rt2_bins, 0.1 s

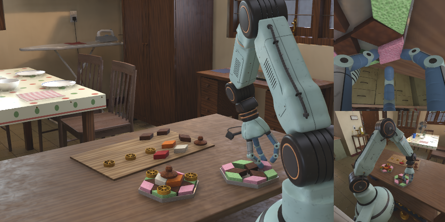R -388 -252 39, -7 38 -92, -94 27 19, 34, tips 0 -28 146, 24 15 147, -17 9 144. Base. Camera 846 243 551, -78 -57 -25, -59 81 -1

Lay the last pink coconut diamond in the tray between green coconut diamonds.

0 127 128 127 128 128 128 220 128 128 128 128 128 128 128 128 128 128 128 128
